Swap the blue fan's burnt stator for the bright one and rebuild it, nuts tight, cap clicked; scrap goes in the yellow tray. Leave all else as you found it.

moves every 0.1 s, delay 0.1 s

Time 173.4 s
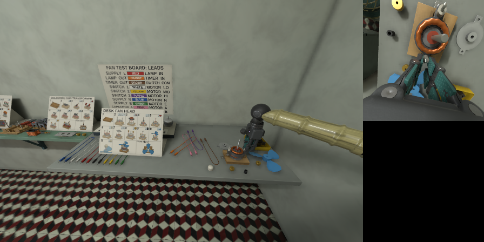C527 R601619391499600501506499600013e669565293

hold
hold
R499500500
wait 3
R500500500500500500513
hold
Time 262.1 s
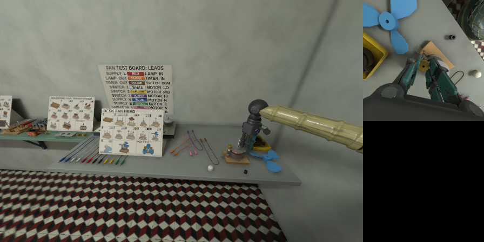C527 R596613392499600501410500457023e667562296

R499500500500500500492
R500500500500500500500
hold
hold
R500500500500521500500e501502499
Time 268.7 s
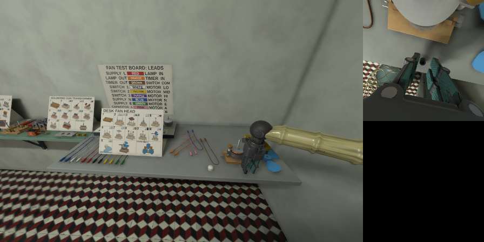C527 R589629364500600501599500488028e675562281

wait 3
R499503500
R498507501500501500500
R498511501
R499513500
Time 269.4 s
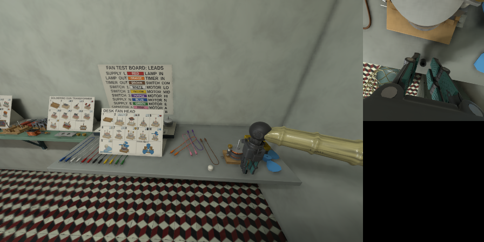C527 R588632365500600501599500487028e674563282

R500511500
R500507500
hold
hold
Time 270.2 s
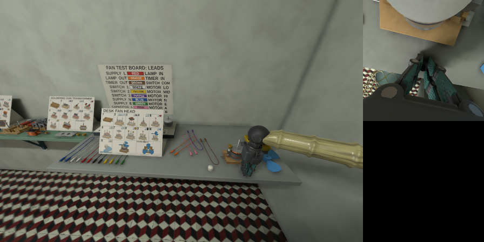C527 R588635365500600501599500487011e674564282

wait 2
R500495500500500500497
R500490500500500500497
R499480501500500500497e500497499
R499470502500499500497e499495500
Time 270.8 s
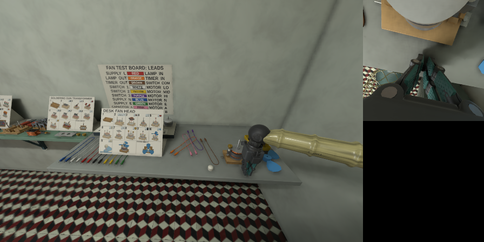C527 R589632365500600501599500487011e674563282

R498460506500498500497e497488502
R497453512500498500497e494484507
R496452518499498500497
R496454524499498500497
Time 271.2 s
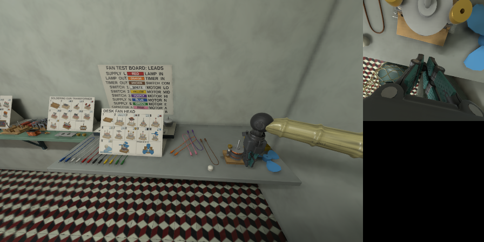C527 R588618367500600501599500490011e673559283

R496458530500498500497
R495462534500498500497
R494472535500498499497
R494482535500498499497
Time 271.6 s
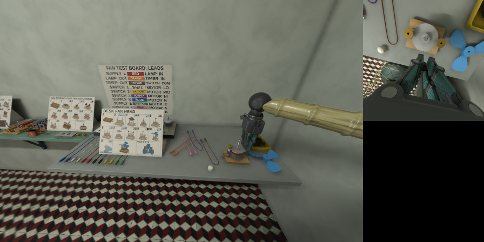C527 R587599380499600500600501493011e667550291

R496495527501499500497
R498505518501499500497
R499509508501499500497e497505507
R499508503501500500497e500506503
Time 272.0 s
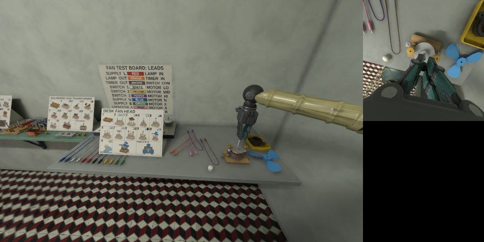C527 R585596392500600500600500495011e660547300

R500504500501500500497
R500500499500500500497
R499499499500500500497
R499500500500500500497
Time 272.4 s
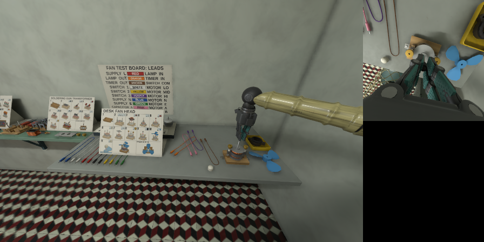C527 R585598392500600500600500495011e661548300

hold
hold
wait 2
R499500500
R500501500
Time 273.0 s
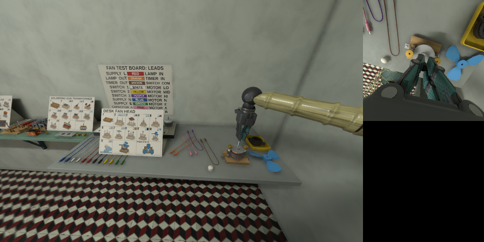C527 R585598392500600501600500495011e661548300

R500503500
R500505500
R499506500
R499506500
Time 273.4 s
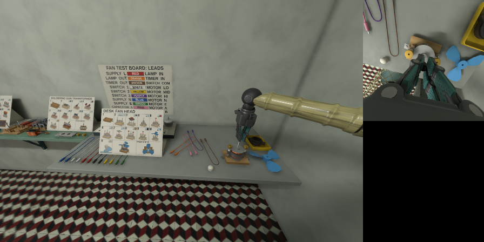C527 R585600392500600501600500495011e661548300

R499505500
R500505499
R500505499
R500506500
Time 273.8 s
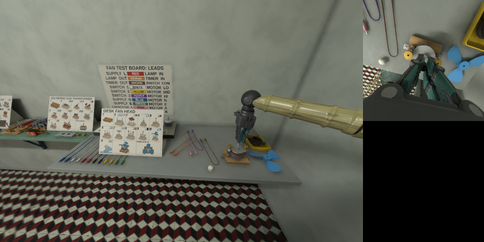C527 R585603392500600500600500495011e661549300

R499506501
R499505500
R499505500
R500505500
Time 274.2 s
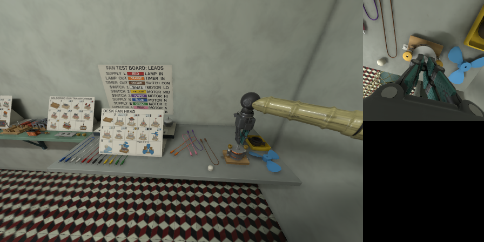C527 R585605392500600500600500495011e661550300

R500505500
R500505499
R499505499
R499505500
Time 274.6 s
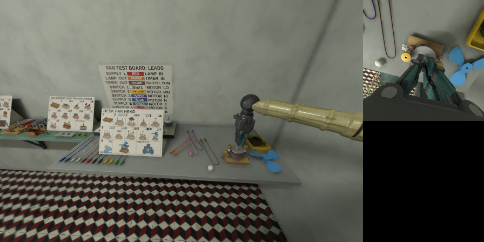C527 R585607392500600500600500495011e661551300

R499505500
R499506500
R499506500
R499505500
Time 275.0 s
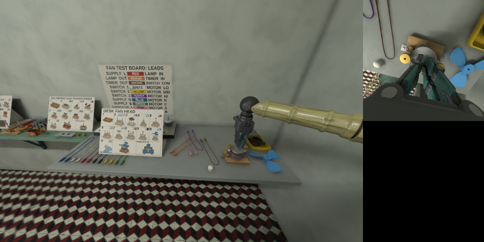C527 R585610393500600500600500495011e662552300

R499505499
R500505499
R500505500
R500505500
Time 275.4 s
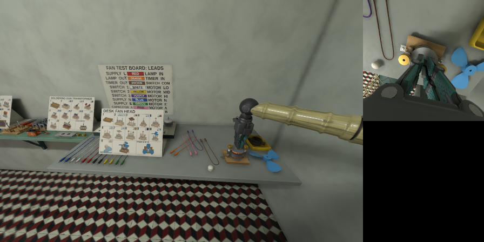C527 R585612392499600500600501495011e662552300

R499503500
hold
hold
hold
R500500500500500499517
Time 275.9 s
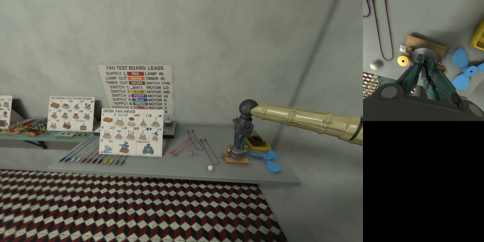C527 R585613392500600500600500495011e662553301

hold
hold
hold
R499497500
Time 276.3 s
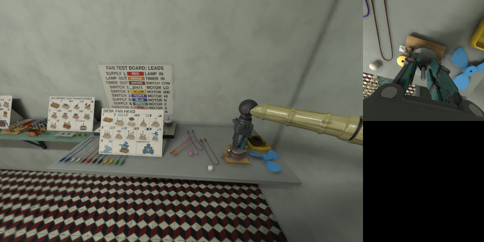C527 R585613392500600500600500495028e662552301

R499492500
R499485499
R499477499e500496498
R499471500
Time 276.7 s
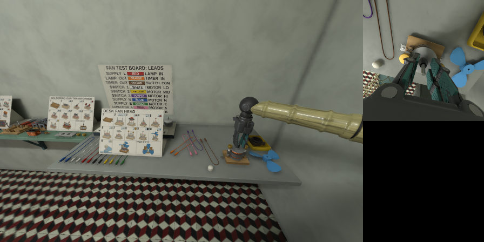C527 R585609392500600501600500495028e661551301

R499469500
R503472499500501500528
R511478498
R523488498
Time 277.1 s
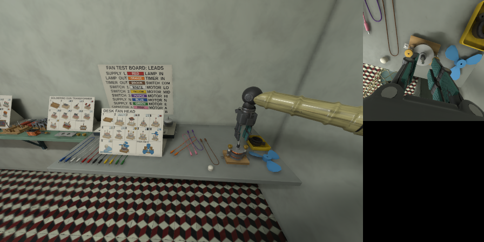C527 R587596392500600501600500494054e662547299

R535501498
R543513497
R546520497
R545524497e517521479
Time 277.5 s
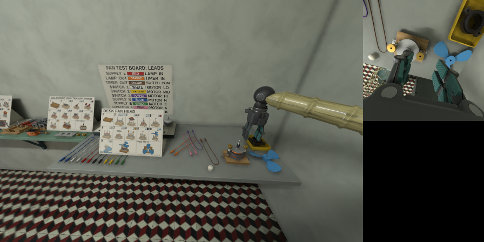C527 R604600391500600501600500494056e668552290

R543527497
R541530497
R539532496
R534532497
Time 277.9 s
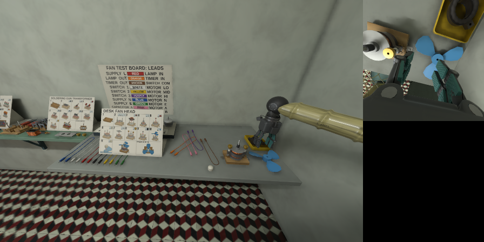C527 R622613390500600500600500494056e674560282

R527530498
R518526499
R511521499
R505513499
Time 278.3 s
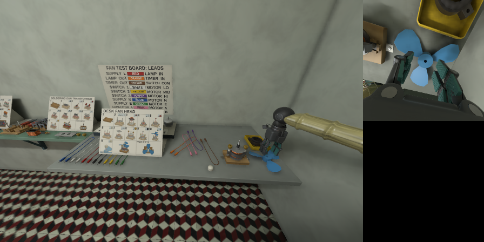C527 R631625389500600500600500494056e676565278

R501507499
R499504500
hold
hold
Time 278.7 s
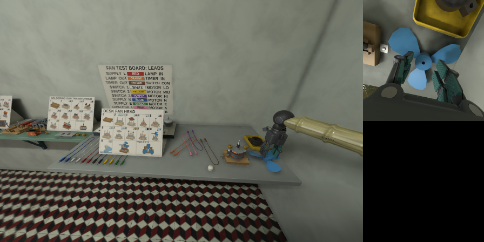C527 R632627389500600501600500494056e676565278

R500499499
hold
hold
R499505500
